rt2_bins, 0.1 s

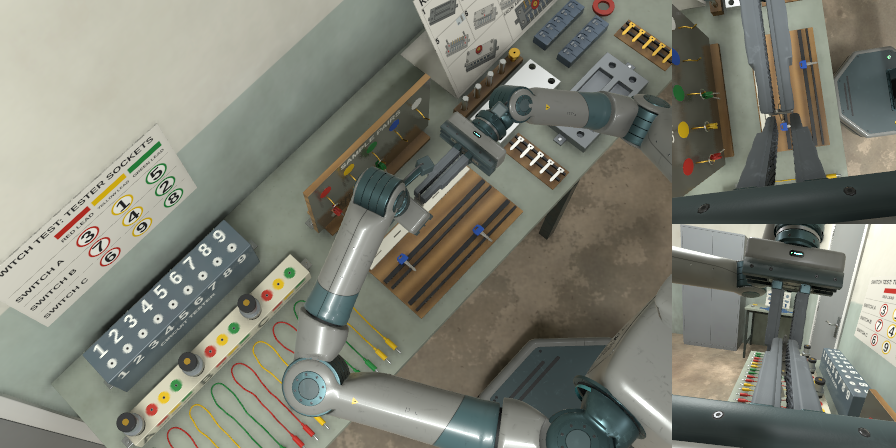R 568 51 354, 0 100 0, 100 0 0, 6. L 567 80 314, 0 -32 -95, -100 0 0, 16. Base. Camera 185 508 1813, 30 -19 -94, -71 -70 -8

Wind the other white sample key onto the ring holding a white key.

0 128 128 128 128 128 128 255 129 127 129 140 128 128 223 128 128 128
